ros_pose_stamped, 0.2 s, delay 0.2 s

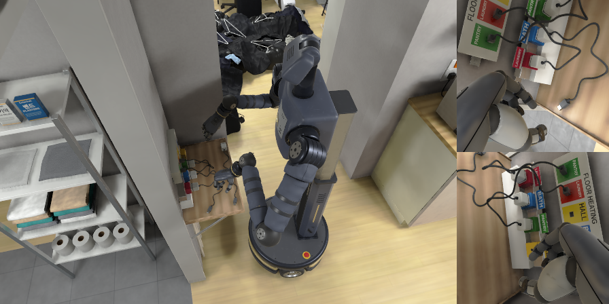R 443 -211 184, 34 -24 -91, 59 80 1, 15, tips 15 26 124, 15 68 126, 7 43 74, -10 40 66, -21 40 59. L 391 113 165, 17 34 -93, -89 45 0, 15, tips 15 -26 124, 15 -68 125, 7 -44 74, -10 -40 66, -22 -39 60. Base. Camera 331 887 1385, 1 -63 -78, -100 5 -6
right_pose: {position: {x: 0.4429, y: -0.2112, z: 0.1845}, orientation: {x: 0.307, y: 0.927, z: -0.061, w: 0.205}}
right_gripper: {position: 0.0151}
right_thumb: {thumb_x: 0.0150, thumb_y: 0.0259, thumb_z: 0.1242}
right_index: {index_x: 0.0152, index_y: 0.0684, index_z: 0.1255}
right_middle: {middle_x: 0.0065, middle_y: 0.0435, middle_z: 0.0743}
right_ring: {ring_x: -0.0099, ring_y: 0.0402, ring_z: 0.0656}
right_little: {little_x: -0.0212, little_y: 0.0395, little_z: 0.0592}
left_pose: {position: {x: 0.3908, y: 0.1132, z: 0.1647}, orientation: {x: -0.514, y: 0.836, z: 0.101, w: 0.162}}
left_gripper: {position: 0.0154}
left_thumb: {thumb_x: 0.0155, thumb_y: -0.0257, thumb_z: 0.1241}
left_index: {index_x: 0.0151, index_y: -0.0684, index_z: 0.1252}
left_middle: {middle_x: 0.0066, middle_y: -0.0437, middle_z: 0.0740}
left_ring: {ring_x: -0.0101, ring_y: -0.0400, ring_z: 0.0661}
left_little: {little_x: -0.0216, little_y: -0.0394, little_z: 0.0597}
base: {forward: 0.0000, left: 0.0000, turn_left: 0.000}

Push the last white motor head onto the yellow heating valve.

right_pose: {position: {x: 0.4445, y: -0.2541, z: 0.1652}, orientation: {x: 0.386, y: 0.903, z: -0.076, w: 0.175}}
right_gripper: {position: 0.0150}
right_thumb: {thumb_x: 0.0155, thumb_y: 0.0256, thumb_z: 0.1240}
right_index: {index_x: 0.0151, index_y: 0.0680, index_z: 0.1255}
right_middle: {middle_x: 0.0065, middle_y: 0.0436, middle_z: 0.0745}
right_ring: {ring_x: -0.0099, ring_y: 0.0400, ring_z: 0.0653}
right_little: {little_x: -0.0209, little_y: 0.0396, little_z: 0.0592}
left_pose: {position: {x: 0.3910, y: 0.1133, z: 0.1647}, orientation: {x: -0.514, y: 0.836, z: 0.101, w: 0.162}}
left_gripper: {position: 0.0155}
left_thumb: {thumb_x: 0.0159, thumb_y: -0.0258, thumb_z: 0.1240}
left_index: {index_x: 0.0149, index_y: -0.0680, index_z: 0.1250}
left_middle: {middle_x: 0.0066, middle_y: -0.0439, middle_z: 0.0738}
left_ring: {ring_x: -0.0102, ring_y: -0.0406, ring_z: 0.0654}
left_little: {little_x: -0.0211, little_y: -0.0395, little_z: 0.0595}
